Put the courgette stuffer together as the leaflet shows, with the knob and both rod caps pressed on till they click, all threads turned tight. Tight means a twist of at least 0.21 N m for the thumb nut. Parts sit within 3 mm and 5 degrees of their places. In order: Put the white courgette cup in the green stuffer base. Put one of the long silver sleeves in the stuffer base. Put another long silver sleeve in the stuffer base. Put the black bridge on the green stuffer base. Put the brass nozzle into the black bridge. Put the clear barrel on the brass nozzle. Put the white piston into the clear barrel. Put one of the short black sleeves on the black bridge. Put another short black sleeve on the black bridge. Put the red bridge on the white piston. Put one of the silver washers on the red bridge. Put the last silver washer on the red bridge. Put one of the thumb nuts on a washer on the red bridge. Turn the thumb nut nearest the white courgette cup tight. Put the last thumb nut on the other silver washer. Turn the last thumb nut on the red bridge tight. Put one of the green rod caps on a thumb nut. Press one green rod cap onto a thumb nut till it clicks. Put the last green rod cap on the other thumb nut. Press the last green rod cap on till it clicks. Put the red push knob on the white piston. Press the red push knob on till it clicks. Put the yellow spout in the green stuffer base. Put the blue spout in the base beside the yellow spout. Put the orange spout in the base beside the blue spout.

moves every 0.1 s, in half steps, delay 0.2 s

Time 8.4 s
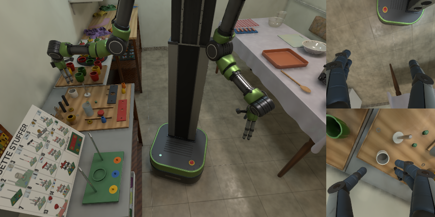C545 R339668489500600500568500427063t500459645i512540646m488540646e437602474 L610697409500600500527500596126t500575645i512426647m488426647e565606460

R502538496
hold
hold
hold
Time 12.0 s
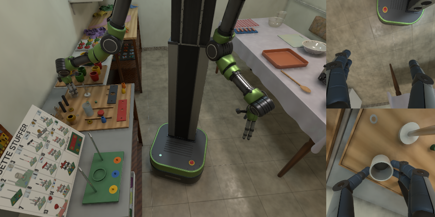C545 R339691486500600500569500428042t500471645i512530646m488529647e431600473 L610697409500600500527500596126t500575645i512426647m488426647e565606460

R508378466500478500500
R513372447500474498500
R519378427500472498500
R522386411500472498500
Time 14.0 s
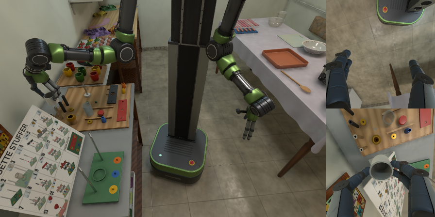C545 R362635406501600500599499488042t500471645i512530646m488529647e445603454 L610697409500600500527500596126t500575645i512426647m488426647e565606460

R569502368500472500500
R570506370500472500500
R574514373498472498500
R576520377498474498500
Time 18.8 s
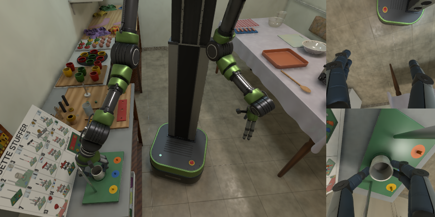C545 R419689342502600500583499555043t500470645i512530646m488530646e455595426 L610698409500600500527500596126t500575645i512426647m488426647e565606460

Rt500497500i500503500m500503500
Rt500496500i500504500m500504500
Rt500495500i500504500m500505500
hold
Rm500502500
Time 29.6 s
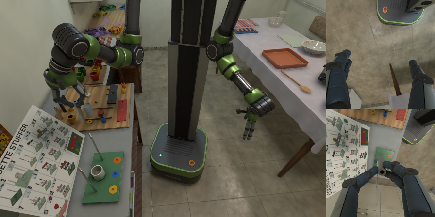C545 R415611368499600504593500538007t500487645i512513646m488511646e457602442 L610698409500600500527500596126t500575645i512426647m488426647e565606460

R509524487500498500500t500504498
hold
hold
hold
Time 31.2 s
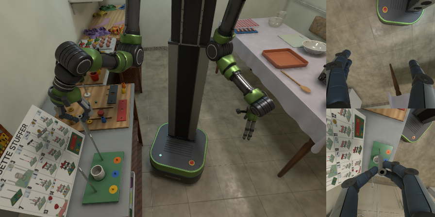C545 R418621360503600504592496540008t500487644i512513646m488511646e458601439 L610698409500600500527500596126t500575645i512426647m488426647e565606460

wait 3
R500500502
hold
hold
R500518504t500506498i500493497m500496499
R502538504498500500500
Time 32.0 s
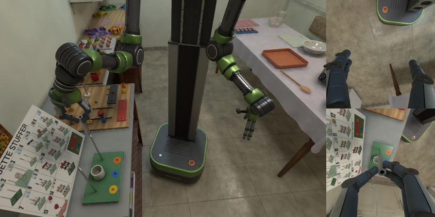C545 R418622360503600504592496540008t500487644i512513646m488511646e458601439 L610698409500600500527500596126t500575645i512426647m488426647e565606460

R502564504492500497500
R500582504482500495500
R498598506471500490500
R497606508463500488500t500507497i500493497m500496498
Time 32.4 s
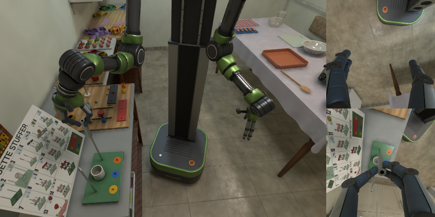C545 R418629360504600501592496540008t500487645i512512646m488511646e459602442 L610698409500600500527500596126t500575645i512426647m488426647e565606460

R499608508457502487500t500506498
R499610508455502487500
R499612508455502487500
R500614506459502487500i500494498m500495498
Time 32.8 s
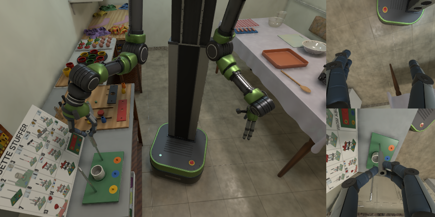C545 R418646361510598482591498540007t500487644i512512645m488511646e461606454 L610697409500600500527500596126t500575645i512426647m488426647e565606460

R500610504471502490500
R500600502
R500582500492500499500
R500562500t500507498i500493498
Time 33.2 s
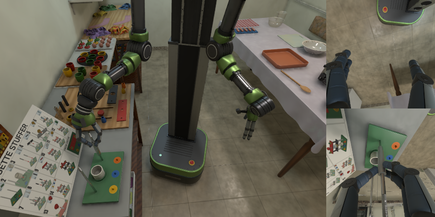C545 R418664361517591463592500540008t500487645i512513645m488511646e465608465 L610697409500600500527500596126t500575645i512426647m488426647e565606460

R500542500t500506498
R500528500t500507498i500492498m500494498
R500516500t500508497i500491497m500493497
R500508500t500509496i500490497m500492497
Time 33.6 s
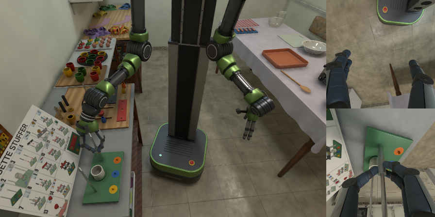C545 R418674361517591461592500540008t500487645i512513645m488511646e465608465 L610697409500600500527500596126t500575645i512426647m488426647e565606460

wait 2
R500502500500500500500t500507498i500492498m500494498
Rt500502499i500497499m500498499
Rt500499500i500501500m500501500
Rt500498500i500502500m500502500
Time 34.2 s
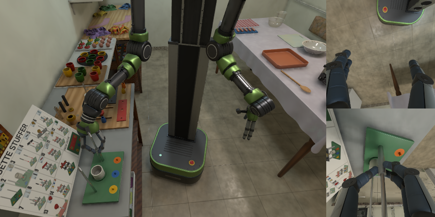C545 R418676361517591461592500540007t500488645i512513646m488511647e465608464 L610698409500600500527500596126t500575645i512426647m488426647e565606460

Rt500497500i500503500m500503500
Rt500496500i500504500m500504500
Rt500495500i500506500m500507499
Rt500495501i500506501m500506500
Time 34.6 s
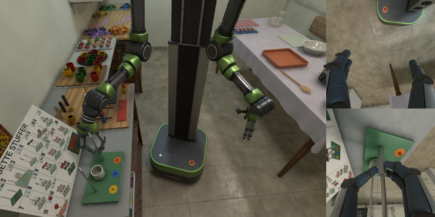C545 R418676361517591461592500540013t500485645i512516646m488514647e465608464 L610698409500600500527500596126t500575645i512426647m488426647e565606460

Ri500502501m500504500
hold
Ri500498500
hold
hold
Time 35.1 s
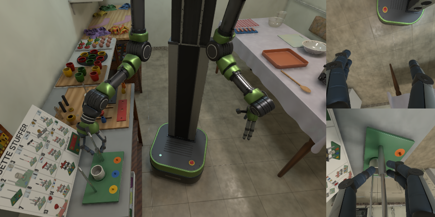C545 R418676361517591461592500540023t500480646i512520647m488520647e465608464 L610697409500600500527500596126t500575645i512426647m488426647e565606460

R502478502t500495500i500504500m500504500
R502454502
R500422502
R500398502m500502500
R500378502
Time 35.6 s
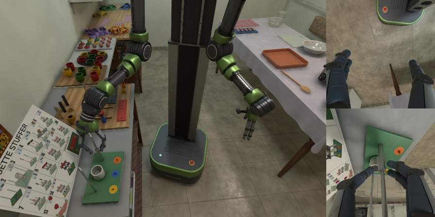C545 R418672361516591461592500540030t500476646i512523647m488523647e465608465 L610697409500600500527500596126t500575645i512426647m488426647e565606460

R502366502
R502358502
R496362506502500498500
R470388528506506500500
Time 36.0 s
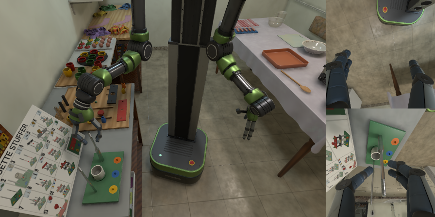C545 R418653361516591461592501540032t500475646i512524647m488524647e466608466 L610698409500600500527500596126t500575645i512426647m488426647e565606460

R440422556510512501500
R417460579514516501500
R404486590516518501500
R400504596516518503500
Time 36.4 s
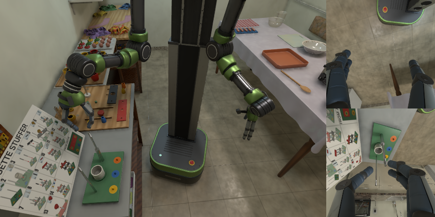C545 R412636366515592463593500536032t500475646i512524647m488524647e464608464 L610698409500600500527500596126t500575645i512426647m488426647e565606460

R398514596516518503500
R398520596516518503500
R398524596516518503500
R398528596516518503500
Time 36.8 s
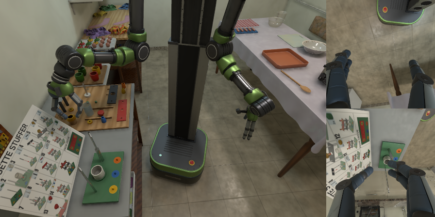C545 R396636381511595470596498526032t500475646i512524647m488524647e462607464 L610697409500600500527500596126t500575645i512426647m488426647e565606460

R398530596516518503500
R400532594516518503500
R400532594516518503500
R400534594516518503500
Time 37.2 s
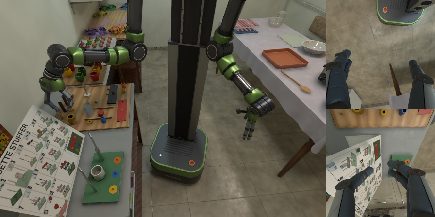C545 R379641396507597477599497516032t500475646i512524647m488524647e458607464 L610697409500600500527500596126t500575645i512426647m488426647e565606460

R400536594518518505500
R400540594518518505500
R402542592516520503500
R404548590516520503500
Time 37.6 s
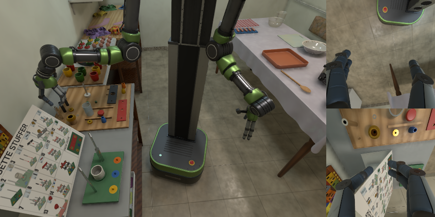C545 R362647411504599486600497506032t500475646i512524647m488524647e452606463 L610697409500600500527500596126t500575645i512426647m488426647e565606460

R406552588516518503500
R417558579516516503500
R430562568514514503500
R453560545510512505500
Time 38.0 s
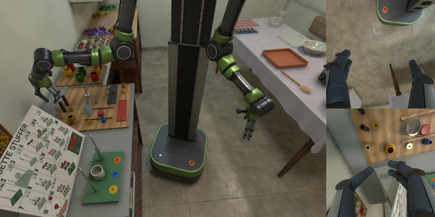C545 R346655426502600494600498495032t500475646i512524647m488524647e443604462 L610697409500600500527500596126t500575645i512426647m488426647e565606460

R476552527
R493534512504504502500
hold
hold
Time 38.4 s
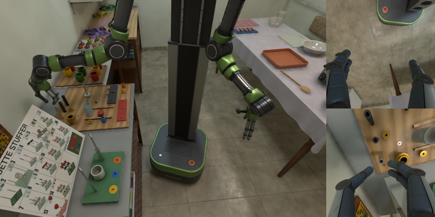C545 R338665433501600499599499489032t500475646i512524647m488524647e436602461 L609697409500600500527500596126t500575645i512426647m488426647e565606460

hold
hold
hold
hold
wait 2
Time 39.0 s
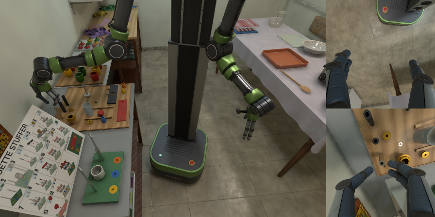C545 R338667433500600500599500489032t500475646i512524647m488524647e436601461 L610697409500600500527500596126t500575645i512426647m488426647e565606460

R502512500
R502528500
R502542500
R502550502
R502546502
R502538502
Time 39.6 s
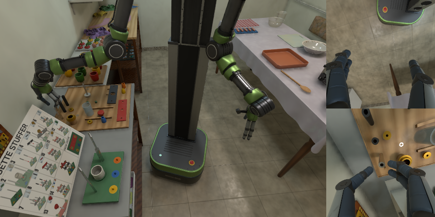C545 R338670433500600500599500489032t500475646i512524647m488524647e435601460 L610697409500600500527500596126t500575645i512426647m488426647e565606460

R502522502
hold
R504502502
hold
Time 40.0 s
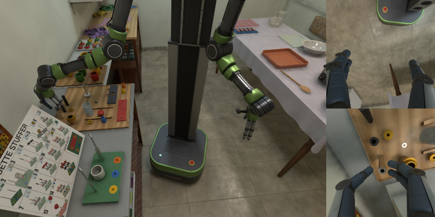C545 R338677433500600500599500489032t500475646i512524647m488524647e434600460 L610697409500600500527500596126t500575645i512426647m488426647e565606460

hold
Rt500505500i500495500m500495500
R502498500
Rt500505500i500495500m500495500
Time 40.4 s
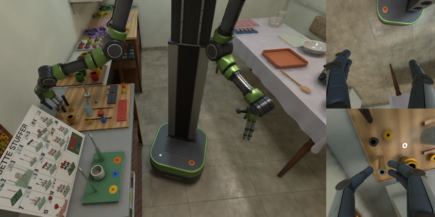C545 R338678433500600500599500489032t500475646i512524647m488524647e434600460 L610697409500600500527500596126t500575645i512426647m488426647e565606460

Rt500505500i500495500m500495500
Rt500505500i500495500m500495500
Rt500505500i500495500m500495500
R502498502t500505500i500495500m500495500
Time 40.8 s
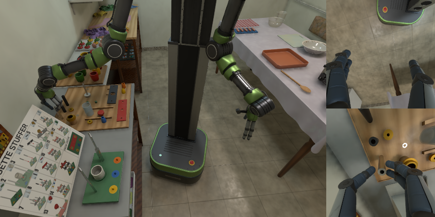C545 R338678433500600500599500489021t500480646i512519647m488519647e434600460 L610697409500600500527500596126t500575645i512426647m488426647e565606460

Rt500505500i500495500m500495500
Rt500505500i500495500m500495500
Rt500501500i500499500m500495500
Rt500503499i500497499m500498499
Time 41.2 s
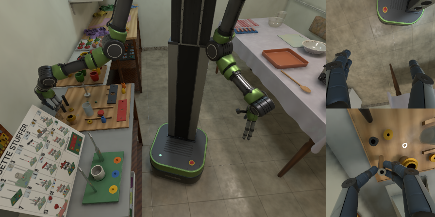C545 R338678433500600500599500489010t500486646i512513647m488513647e434600460 L610697409500600500527500596126t500575645i512426647m488426647e565606460

Rt500507497i500495498m500496498
Rt500509496i500493497m500495497
Rt500507497i500495498m500496498
hold
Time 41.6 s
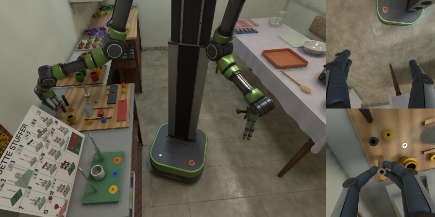C545 R338678433500600500599500489008t500487646i512512647m488511647e434600460 L610697409500600500527500596126t500575645i512426647m488426647e565606460

Ri500495498
Ri500494498
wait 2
R502478502m500495498
R504456500
R516428493500498500500
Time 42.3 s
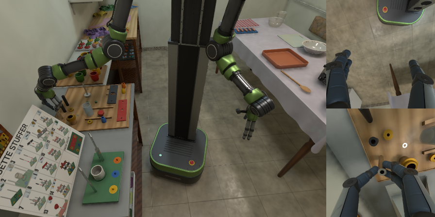C545 R338678433500600500599500489007t500488645i512512647m488511647e434600460 L610697409500600500527500596126t500575645i512426647m488426647e565606460

R533412484500496500500t500507497i500493497
R558408468500494500500t500508497m500494498
R579412453500492500500i500492497
R594420438500492500500
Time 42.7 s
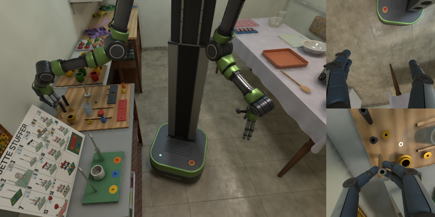C545 R340669432500600500599500490007t500488645i512512647m488511646e437602461 L609697409500600500527500596126t500575645i512426647m488426647e565606460

R599424430500492500500
R601430426500490498500
R599432422500490498500
R597436418500490498500
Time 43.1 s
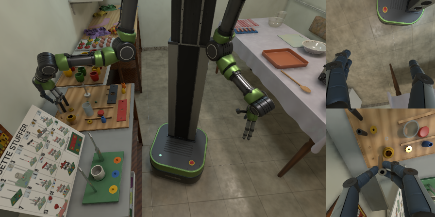C545 R355654421499600500600501494006t500488645i512512647m488511647e450605462 L610697409500600500527500596126t500575645i512426647m488426647e565606460

R596436414500492498500
R594438412500492498500
R590438410500492498500
R588440405500490498500
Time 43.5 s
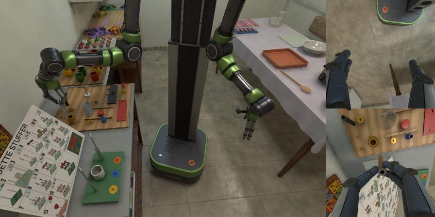C545 R369645409500600501600500499006t500488645i512512647m488511647e454606461 L610697409500600500527500596126t500575645i512426647m488426647e565606460

R586440403500490498500
R585442401500490498500
R581442399498492500500
R579444397498492500500
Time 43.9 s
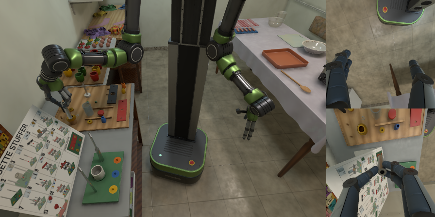C545 R383635394500600501600500504006t500488645i512512647m488511647e455606456 L610697409500600500527500596126t500575645i512426647m488426647e565606460

R577444395500492498500
R573446392500490498500
R569446388500490498500
R567448386500490498500
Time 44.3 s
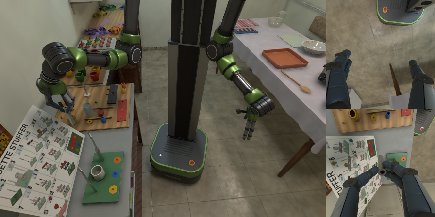C545 R396626377500600501600500509006t500488645i512512647m488511647e454603447 L610697409500600500527500596126t500575645i512426647m488426647e565606460

R566450384500490500500
R562452384500492500500
R558454381498492500500
R554456377498492498500
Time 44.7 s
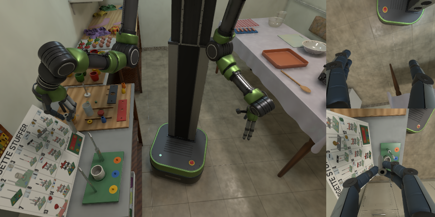C545 R407618358501600502599499515006t500488645i512512647m488511647e453598433 L610697409500600500527500596126t500575645i512426647m488426647e565606460

R550462377500490498500
R544474383500490500500
R537490394498492500500
R525510425498494500500
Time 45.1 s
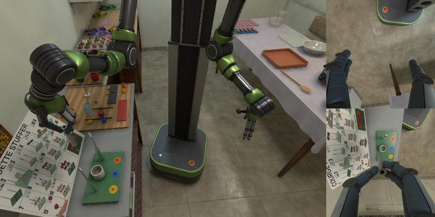C545 R416612338501600502598499519006t500488645i512512647m488511647e454589417 L610698409500600500527500596126t500575645i512426647m488426647e565606460

R513526459
R505524484
hold
R500504502
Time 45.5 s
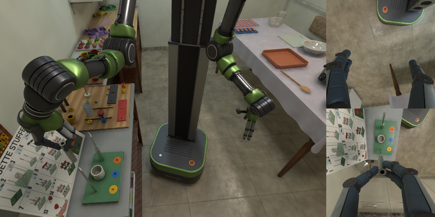C545 R420612324501600502597498523006t500488645i512512647m488511647e455581408 L610698409500600500527500596126t500575645i512426647m488426647e565606460

hold
hold
hold
hold
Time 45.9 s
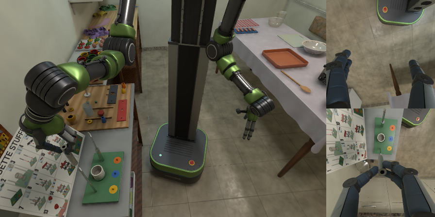C545 R421614323501600502597498523006t500488645i512512647m488511647e455581408 L610697409500600500527500596126t500575645i512426647m488426647e565606460

hold
R498498504
hold
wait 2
R500512502500500498500
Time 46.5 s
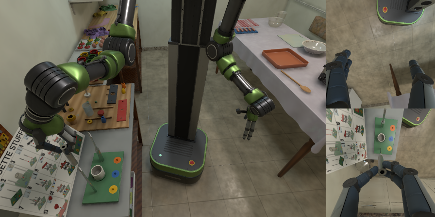C545 R420614323501600502597499523006t500488645i512512647m488511647e455581408 L610698409500600500527500596126t500575645i512426647m488426647e565606460

R498526502500500496500
R498534502
R498532502498500496500
R500526502
R500518502
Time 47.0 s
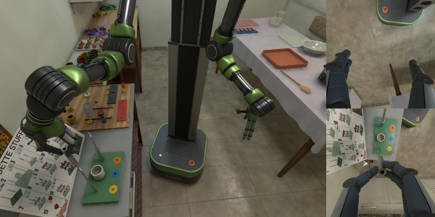C545 R420617323502600502597497523006t500488645i512512647m488511647e454581408 L610698409500600500527500596126t500575645i512426647m488426647e565606460

R500512504
hold
hold
hold
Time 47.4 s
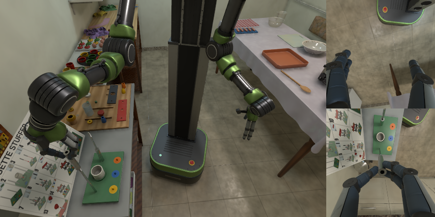C545 R420621323504600501597496523006t500488645i512512647m488511647e454582409 L610698409500600500527500596126t500575645i512426647m488426647e565606460

hold
R502516502t500510496i500490496m500491496
R502536502
R502562504492500499500
R500582504482500497500
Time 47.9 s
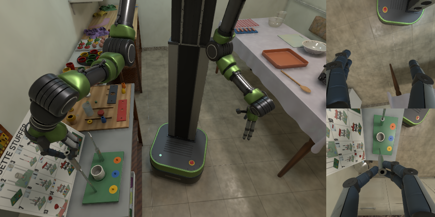C545 R420622323504600501597496523006t500488645i512512647m488511646e454582409 L610698409500600500527500596126t500575645i512426647m488426647e565606460

R499598508470500496500
R499606508462502494500
R499610510456502493500
R499612508454502493500
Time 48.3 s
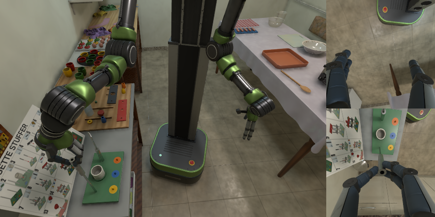C545 R420634323505600494597497524006t500488645i512512646m488511646e455587414 L610698409500600500527500596126t500575645i512426647m488426647e565606460

R499614508456500493500
R499616508460500495500
R500610506470500496500
R500600504
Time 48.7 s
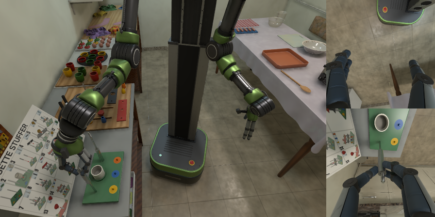C545 R420653324508595471597499523006t500488645i512512646m488511646e456595427 L610697409500600500527500596126t500575645i512426647m488426647e565606460

R500578502
R500560502
R500540500
R500528500
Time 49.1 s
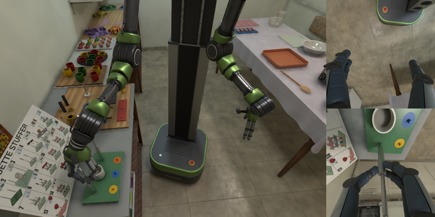C545 R420670324510591460597500524007t500488645i512513646m488511646e456597431 L610697409500600500527500596126t500575645i512426647m488426647e565606460

hold
hold
hold
hold
